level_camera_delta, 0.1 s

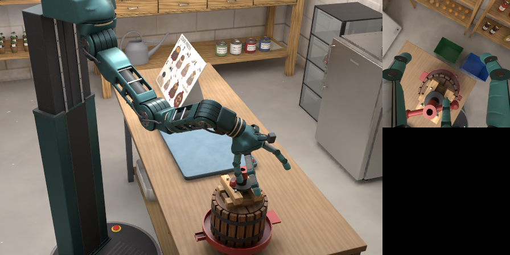R 213 805 1063, 38 88 -29, -90 28 -35, 148, tips 0 -84 152, 72 42 152, -70 40 153. Base. Camera 1143, 1 52 86, 100 -2 0

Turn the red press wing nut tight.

R472502531500500500500t500500500i500500500m499500500 B500500500
